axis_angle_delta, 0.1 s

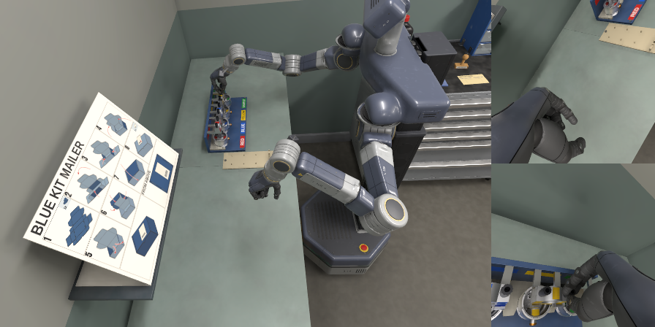R 645 -296 156, -1 0 -100, 89 -45 -1, 0, tips 9 40 123, 23 48 124, 6 59 126, -10 41 57, -22 41 52. L 419 372 241, -24 11 -96, -88 40 26, 12, tips 15 -27 124, 15 -65 125, 7 -43 74, -10 -40 66, -22 -39 60. Base. Camera 408 928 1074, 9 -64 -77, -100 -3 -9

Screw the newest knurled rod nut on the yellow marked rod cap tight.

right position: 0.0 -0.1 0.0; rotation: -0.02 -0.02 -1.00 20.5; thumb: 1.1 1.6 -0.6; index: -0.2 -0.3 -0.1; middle: -0.1 -1.7 -0.8; ring: 0.0 0.1 -0.1; little: 0.0 0.0 -0.1
left position: 0.0 0.0 0.0; gripper: 1.2; thumb: 0.0 0.0 0.0; index: -0.1 0.0 0.0; middle: 0.0 0.0 0.0; ring: 0.0 0.0 0.0; little: 0.0 0.0 0.0
base: 0.0 0.0 0.0
